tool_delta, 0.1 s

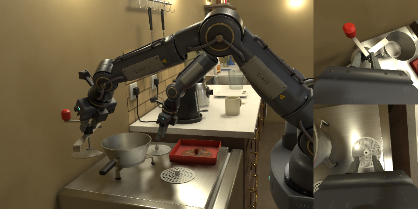R -11 444 1284, -34 93 14, 39 0 92, 40. L -232 266 905, -43 76 49, 75 0 66, 26. Base. Camera 516, -1 23 97, 100 6 0

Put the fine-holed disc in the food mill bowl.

R513501518500500500500 L500500500500500500474 B500500500
